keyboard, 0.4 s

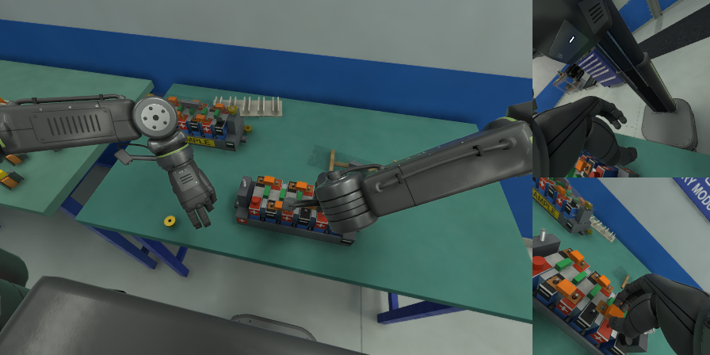R 119 469 259, 1 100 0, 20 0 98, 13, tips 13 26 104, 20 52 105, 5 52 105, -8 36 47, -18 35 43. L -144 451 226, 0 100 -1, -54 1 84, 38, tips 12 -14 104, 20 -65 105, 5 -64 106, -8 -34 55, -18 -32 50. Base. Head 12 55. Camera 1467, 0 82 57, 100 0 0

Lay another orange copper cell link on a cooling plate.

R> a2 f6 s1 i1 x13 L> a8 f7 w3 q1
